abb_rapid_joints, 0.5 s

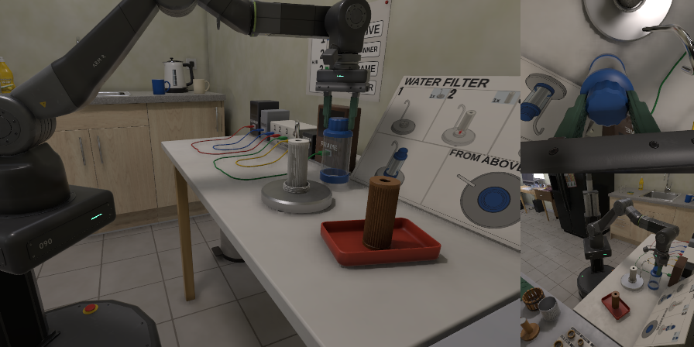R joints -30 58 32 0 89 -49, 702 293 927, 0 0 -100, -98 20 0, 46. Torso joints 358. Camera 737 -453 1033, -28 91 -31, 95 30 1
MoveAbsJ [-29.8,58.4,32.3,0.1,89.2,-48.9], vmax, fine, tool0;
g_MoveTo 46.3;
Set_torso [358.2];

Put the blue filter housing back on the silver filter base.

MoveAbsJ [-29.4,56.3,21.1,0.0,102.7,-88.1], vmax, fine, tool0;
g_MoveTo 32.5;
